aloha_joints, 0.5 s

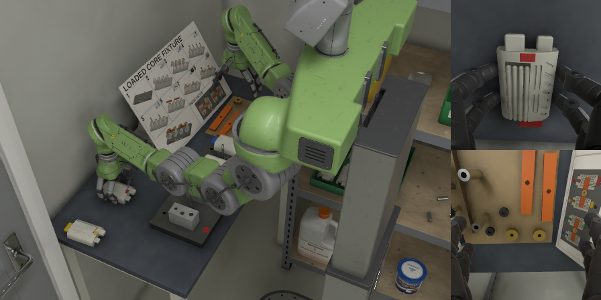R joints 30 -14 85 40 122 145 92, 452 -411 141, 0 0 -100, 100 1 0, 126, tips 18 -74 147, 18 74 147, -18 74 146, -18 -74 147. L joints -14 36 22 32 35 -108 -39, 631 61 9, 0 0 -100, -4 100 0, 60, tips 18 38 146, 18 -37 147, -18 -37 147, -18 38 147. Torso joints 779. Base. Camera -235 961 1355, 34 -63 -70, -89 -46 -2
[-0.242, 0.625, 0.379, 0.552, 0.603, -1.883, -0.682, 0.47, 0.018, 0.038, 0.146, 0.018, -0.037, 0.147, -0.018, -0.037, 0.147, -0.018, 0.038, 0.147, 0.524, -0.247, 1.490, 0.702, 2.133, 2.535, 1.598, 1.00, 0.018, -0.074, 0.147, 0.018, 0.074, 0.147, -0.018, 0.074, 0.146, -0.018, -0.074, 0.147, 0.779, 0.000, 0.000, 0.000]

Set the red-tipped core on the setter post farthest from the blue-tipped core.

[-0.250, 0.422, 0.655, 0.652, 0.739, -2.137, -0.538, 0.32, 0.018, 0.009, 0.138, 0.018, 0.002, 0.133, -0.018, 0.002, 0.134, -0.018, -0.001, 0.134, 0.525, -0.252, 1.494, 0.704, 2.132, 2.536, 1.596, 1.00, 0.018, -0.075, 0.147, 0.018, 0.074, 0.147, -0.018, 0.075, 0.146, -0.018, -0.073, 0.147, 0.779, 0.000, 0.000, 0.000]
